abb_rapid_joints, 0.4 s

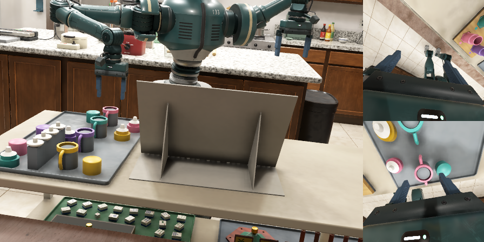R joints 74 98 -88 135 -98 79 61, 271 -374 119, 0 0 -100, -39 -92 0, 76. L joints -22 127 34 117 123 -80 42, 372 282 310, 0 0 -100, 0 -100 0, 110. Torso joints 447. Base. Camera 1753 -591 494, -91 30 -29, 29 95 8
T_ROB_R: MoveAbsJ [74.4,97.9,-88.4,134.9,-98.3,78.9,61.1], vmax, fine, tool0;
T_ROB_R: g_MoveTo 76.3;
T_ROB_L: MoveAbsJ [-22.3,127.0,33.9,116.9,123.3,-80.4,42.1], vmax, fine, tool0;
T_ROB_L: g_MoveTo 110.0;
Set_torso [447.4];
Set_base [0.0,0.0,0.0];

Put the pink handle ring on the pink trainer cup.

T_ROB_R: MoveAbsJ [73.0,97.4,-89.7,134.5,-100.1,77.1,61.4], vmax, fine, tool0;
T_ROB_L: MoveAbsJ [-22.4,127.1,34.0,116.9,123.3,-80.4,42.2], vmax, fine, tool0;
Set_base [-0.2,0.1,0.0];
